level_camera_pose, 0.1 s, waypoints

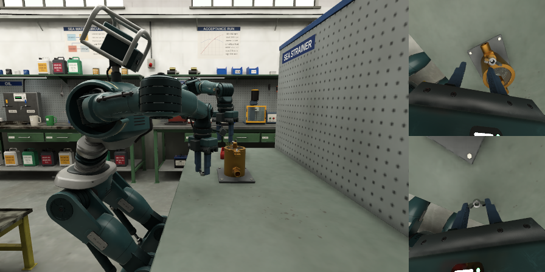R -6 245 760, 0 100 0, 66 0 -75, 37. L 91 163 955, 1 100 1, 77 -1 -63, 49. Base. Camera 315, 0 16 99, 100 0 0
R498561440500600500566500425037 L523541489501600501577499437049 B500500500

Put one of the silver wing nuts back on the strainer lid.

R500547439500600500559500419026 L523541495501600501577500436049
